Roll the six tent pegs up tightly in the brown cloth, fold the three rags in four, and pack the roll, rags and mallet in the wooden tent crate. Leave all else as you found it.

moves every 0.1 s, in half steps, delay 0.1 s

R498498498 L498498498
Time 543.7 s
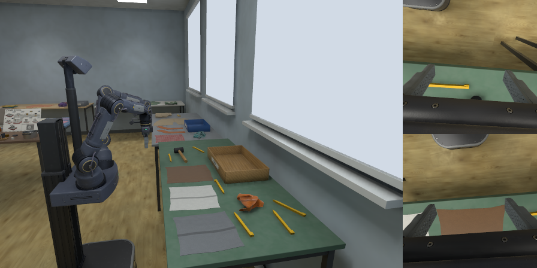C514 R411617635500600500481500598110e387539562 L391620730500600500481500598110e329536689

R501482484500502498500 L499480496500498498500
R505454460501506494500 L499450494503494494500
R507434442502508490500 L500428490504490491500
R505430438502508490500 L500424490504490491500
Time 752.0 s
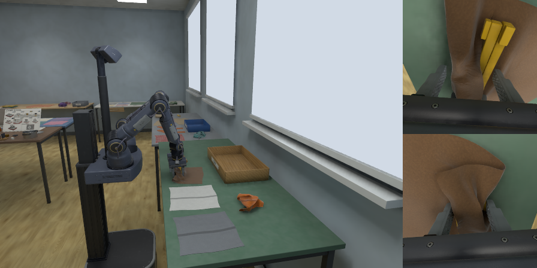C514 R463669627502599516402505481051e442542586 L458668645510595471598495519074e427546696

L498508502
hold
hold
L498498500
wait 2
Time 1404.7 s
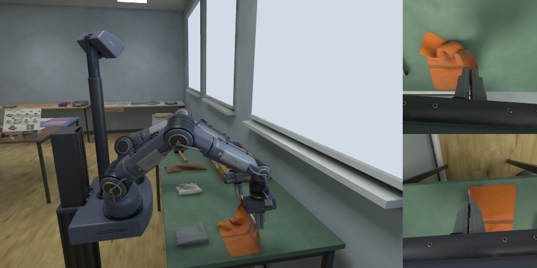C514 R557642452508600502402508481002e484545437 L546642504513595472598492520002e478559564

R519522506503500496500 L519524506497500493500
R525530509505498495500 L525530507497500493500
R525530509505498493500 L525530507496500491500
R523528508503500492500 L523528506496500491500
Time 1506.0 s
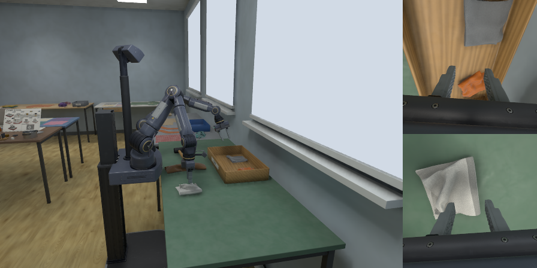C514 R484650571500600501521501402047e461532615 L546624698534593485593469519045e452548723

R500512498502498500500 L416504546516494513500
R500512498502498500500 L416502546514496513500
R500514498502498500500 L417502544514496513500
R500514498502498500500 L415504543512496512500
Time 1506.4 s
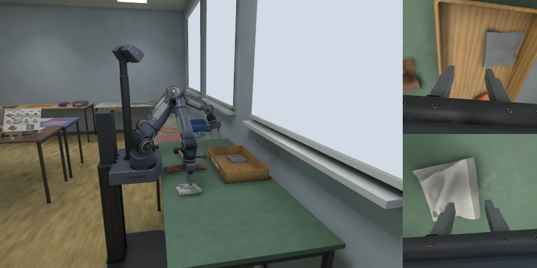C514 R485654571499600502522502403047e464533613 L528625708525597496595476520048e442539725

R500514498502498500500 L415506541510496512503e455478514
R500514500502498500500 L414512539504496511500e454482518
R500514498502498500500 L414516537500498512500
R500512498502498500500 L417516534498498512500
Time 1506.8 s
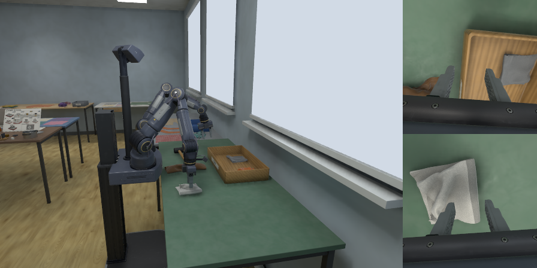C514 R485657570499600503524503403047e467535611 L511627717517598504596482521048e432533727

R500514498502498500500 L414516535498498510500
R498514498 L417514534498498510500
R498514498 L416514535498498510500
R500514500502500500500 L417516534496498509500
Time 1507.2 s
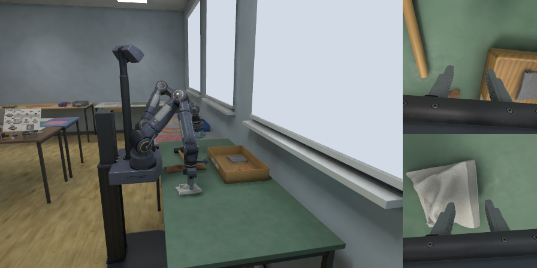C514 R485660570498600504525505403047e470537608 L493631725510599503597490523051e421529729

R498514500 L414516535496498509500
R498512498 L417516534498498512500
R498512500 L419516534498496510500
R498514500 L422524537499494506500
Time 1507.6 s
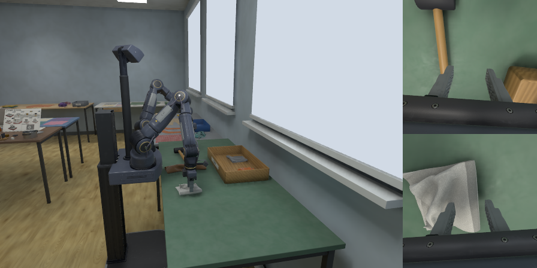C514 R485663570498600505525505403047e472538607 L475634732503600500597497524051e412527730

R498514500 L426530537500494502500
R498514498 L428532538500494502500
R498514498 L430532536500494500500
L455520522502496500500
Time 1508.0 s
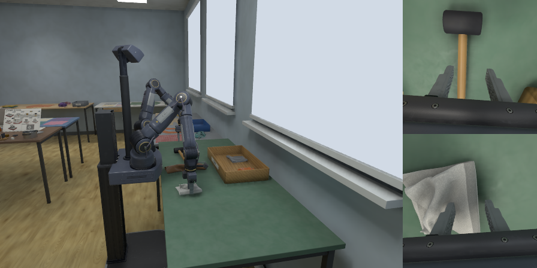C514 R485666570498600505525505403047e475540605 L459641741500600500596500528051e406525730

hold
L498498500
L498498498500500500500
R498500500 L498498500
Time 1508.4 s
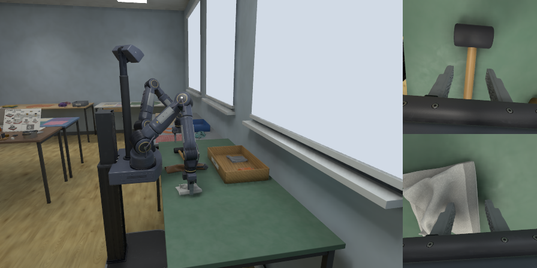C514 R485667570498600505525505403047e475541604 L454643744500600500595500530051e404525730

hold
hold
R498502498
R498506498
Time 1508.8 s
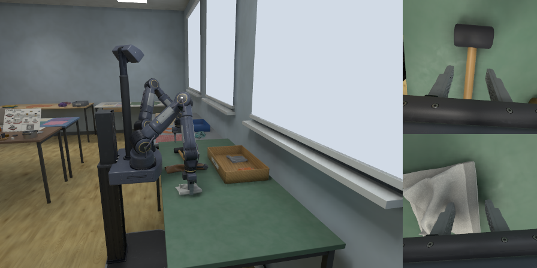C514 R485667570498600505525505403047e475541604 L454643744500600500595500530051e404525730

R500510500
R500510500498500498500
R498508500
R498506500
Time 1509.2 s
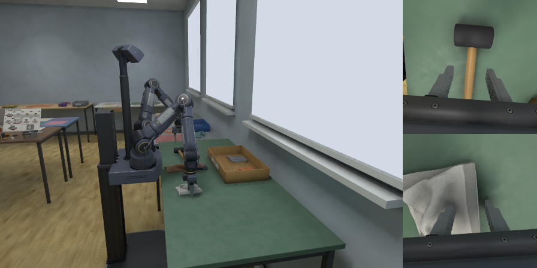C514 R486669570498600505525505403047e477542604 L454643744500600500595500530051e404525730

R498504498
hold
hold
hold
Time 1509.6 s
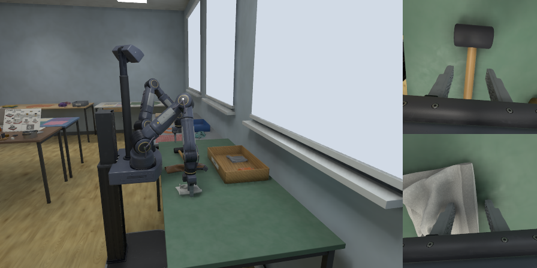C514 R485670570499600504525505403047e477542603 L454643744500600500595500530051e404525730

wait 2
R498502500500500500496
hold
R498500500500498500491
hold
R498502502500500500494
R497502504 L498498498
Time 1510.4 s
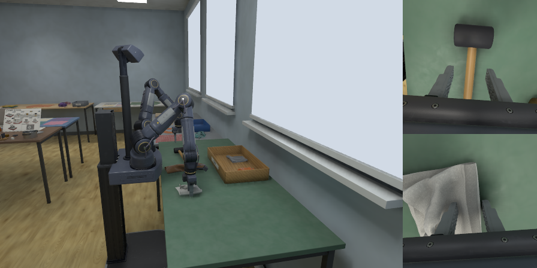C514 R485670570499600505526505403038e477542603 L454643744500600500595500530051e404525730

R497500506500500500493
R497500506
R499502504500500498495
R499502506
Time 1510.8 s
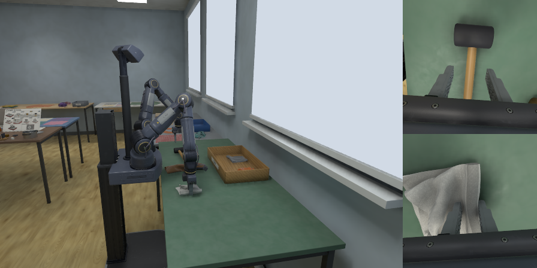C514 R485670572499600505526505403025e477542603 L454643744500600500595500530051e404525730

R497500506502500500494
R497500506
R497502504502500500494
R497502506
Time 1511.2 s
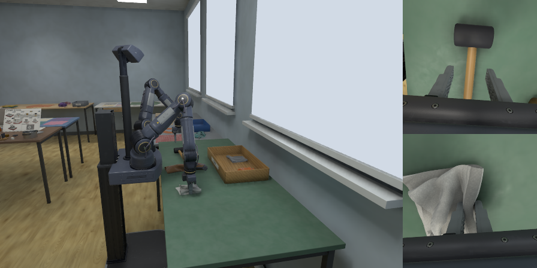C514 R485670573499600506525506403015e476542603 L454643744500600500595500530051e404525730

R497502506500500500496
R497500506
R497500506502500500495
R497502508502500500495
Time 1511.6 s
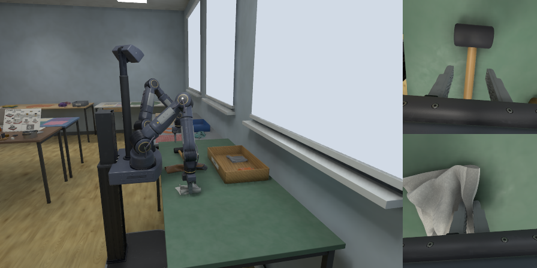C514 R485670574499600506525506403009e476542604 L454643744500600500595500530051e404525730

R497502506
R497500508
hold
R497502504
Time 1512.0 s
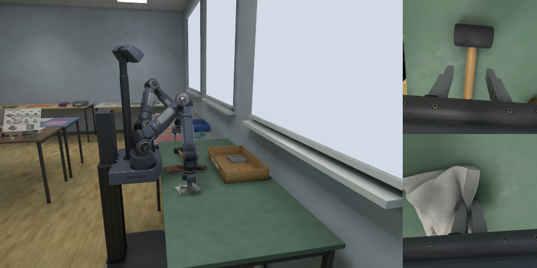C514 R484670575499600506525506403006e476541604 L454643744500600500595500530051e404525730

hold
hold
hold
R497480504496500499500
R496460509494500499500
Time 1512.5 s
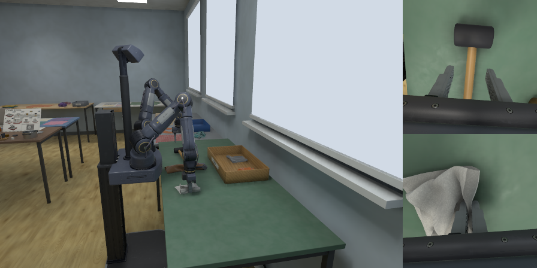C514 R484670575499600506525506403006e476541605 L454643744500600500595500530051e404525730

R496452511492500497500
R498450512492500497500
R498450510
R498450510
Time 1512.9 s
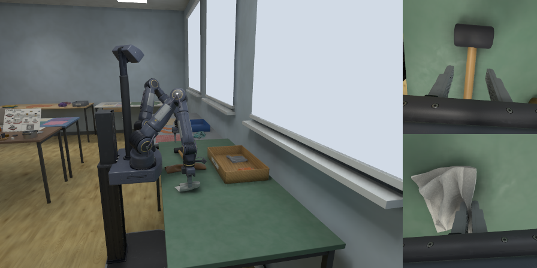C514 R484661578500600501525501403006e466535613 L454643744500600500595500530051e404525730

R498452510
R500450510
R504450509500502502500
R508450510
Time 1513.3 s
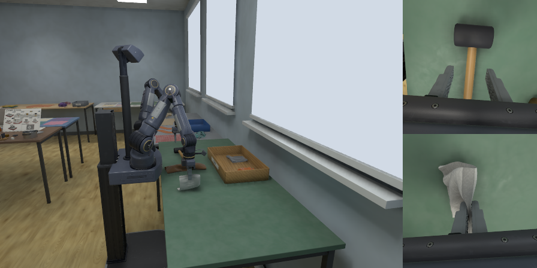C514 R484650580500600501525501403006e456530619 L454643744500600500595500530051e404525730

R511452508500504500500
R511452508
R511452508500504500500
R509456508500506500500
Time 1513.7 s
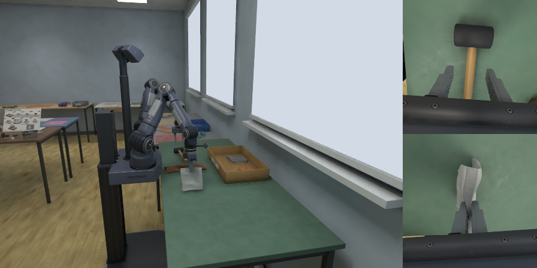C514 R486640582500600501523501403006e447528624 L454643744500600500595500530051e404525730

R506472503
hold
hold
R498500498
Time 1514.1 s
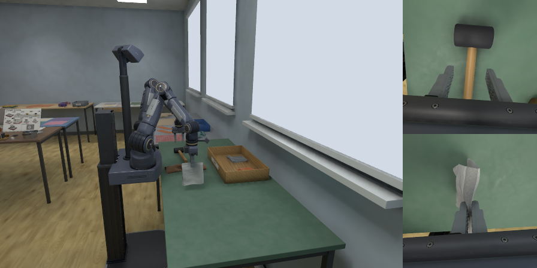C514 R488633584500600501520501402006e443528627 L454643744500600500595500530051e404525730

hold
hold
hold
hold
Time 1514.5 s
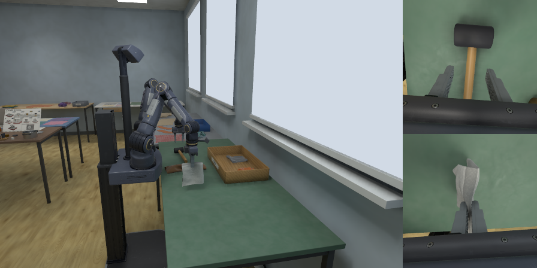C514 R488633584500600501520501402006e443528626 L454643744500600500595500530051e404525730

hold
hold
hold
hold
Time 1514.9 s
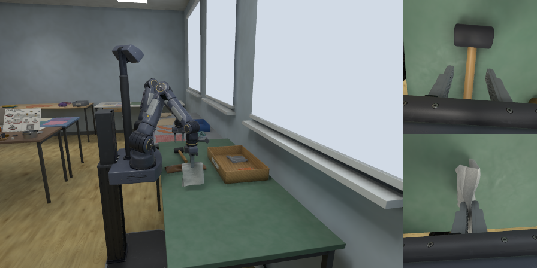C514 R488633584500600501520501402006e443528626 L454643744500600500595500530051e404525730

hold
hold
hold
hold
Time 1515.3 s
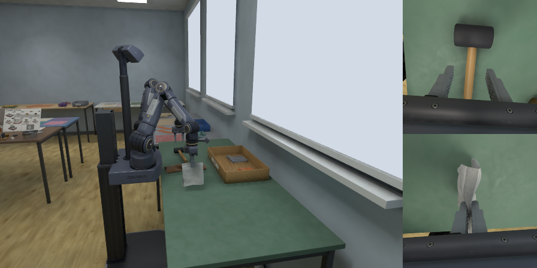C514 R488634584500600501520501402006e443528626 L454643744500600500595500530051e404525730

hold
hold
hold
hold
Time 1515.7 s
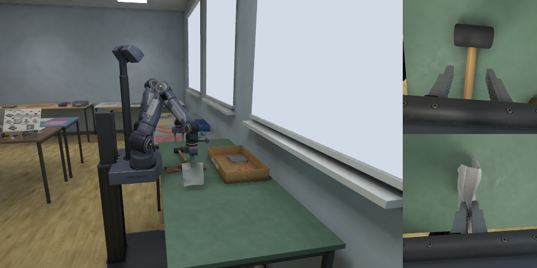C514 R488634584500600501520501402006e443528626 L454643744500600500595500530051e404525730

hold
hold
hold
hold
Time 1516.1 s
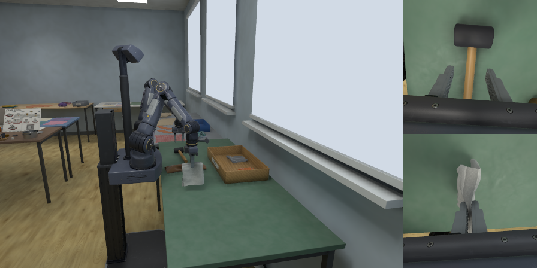C514 R488634584500600501520501402006e443528626 L454643744500600500595500530051e404525730

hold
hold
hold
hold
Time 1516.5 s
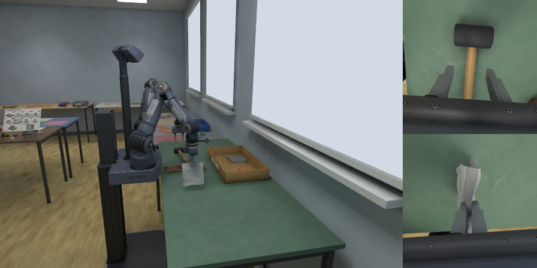C514 R488634584500600501520501402006e443528626 L454643744500600500595500530051e404525730

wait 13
R502498502500502500500
R515488519501512496500e493512525
R530478536501524494500
R536474545503528492500
